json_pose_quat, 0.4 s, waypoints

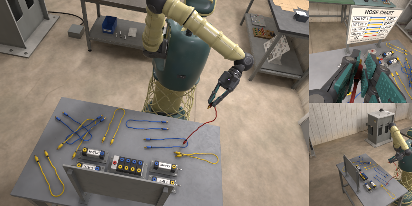R 646 80 520, 65 -51 -57, -61 -79 0, 13. Base. Camera 1301 -244 1299, -61 5 -79, -6 99 11
{"arm": {"position": [0.646, 0.080, 0.520], "rotation": [0.151, 0.837, -0.287, 0.441], "gripper": 0.013}, "base": [0.000, 0.000, 0.000]}

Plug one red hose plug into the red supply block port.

{"arm": {"position": [0.644, 0.081, 0.551], "rotation": [0.152, 0.836, -0.287, 0.443], "gripper": 0.007}}
